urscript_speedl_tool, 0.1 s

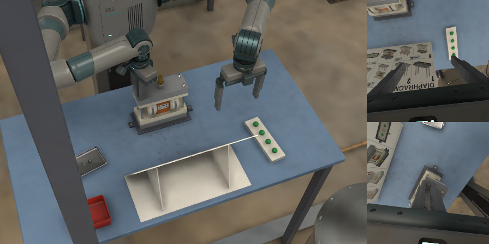R -105 1340 1098, -1 100 -1, -65 0 76, 12. L 218 1229 995, 0 100 0, 92 0 39, 128. Base. Camera 2420, 3 81 59, 100 -3 0

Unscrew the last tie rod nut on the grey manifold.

speedl(in_tool([0.000, 0.000, 0.000, 0.00, -0.01, -2.00]), a=5) # right
rq_move(243) # right
speedl(in_tool([0.000, 0.000, 0.000, 0.00, 0.00, 0.00]), a=5) # left
rq_move(0) # left
set_base([0.000, 0.000, 0.00])
